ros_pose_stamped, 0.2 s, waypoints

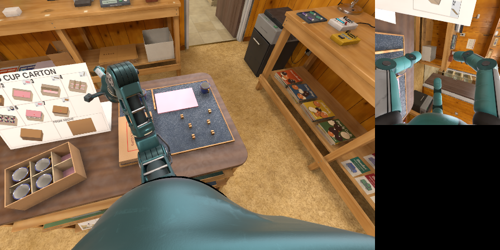R 659 153 223, 90 23 -36, 42 -38 82, 71, tips 0 -44 152, 38 22 152, -38 22 152. Base. Camera 99 -16 658, 54 -13 -83, -23 -97 0
pose: {position: {x: 0.6594, y: 0.1531, z: 0.2226}, orientation: {x: 0.648, y: 0.509, z: 0.518, w: 0.229}}
gripper: {position: 0.0709}
thumb: {thumb_x: 0.0000, thumb_y: -0.0440, thumb_z: 0.1521}
index: {index_x: 0.0376, index_y: 0.0217, index_z: 0.1520}
middle: {middle_x: -0.0380, middle_y: 0.0220, middle_z: 0.1521}
base: {forward: 0.0000, left: 0.0000, turn_left: 0.000}

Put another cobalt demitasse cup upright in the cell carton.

pose: {position: {x: 0.6743, y: 0.1291, z: 0.2226}, orientation: {x: 0.611, y: 0.541, z: 0.500, w: 0.288}}
gripper: {position: 0.0702}
thumb: {thumb_x: 0.0000, thumb_y: -0.0442, thumb_z: 0.1521}
index: {index_x: 0.0379, index_y: 0.0217, index_z: 0.1520}
middle: {middle_x: -0.0379, middle_y: 0.0220, middle_z: 0.1520}
